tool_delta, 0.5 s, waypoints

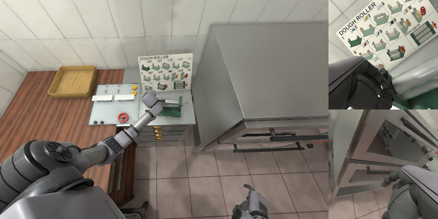R 369 721 -94, 0 100 0, 69 0 73, 62, tips 15 -6 124, 25 99 125, 5 44 74, -11 40 66, -27 37 59. L -80 794 474, 0 100 0, 10 0 -99, 15, tips 14 -31 124, 22 -63 125, 5 -61 125, -12 -43 56, -28 -40 51. Base. Head 43 63. Camera 939, 0 89 45, 100 0 0

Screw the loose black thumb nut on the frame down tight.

R500500500500500500501t500500500i500500500m500500500r500500500l500501500 L501501500500501539485t506461479i498522490m500519490r500501501l500500500 B500500500
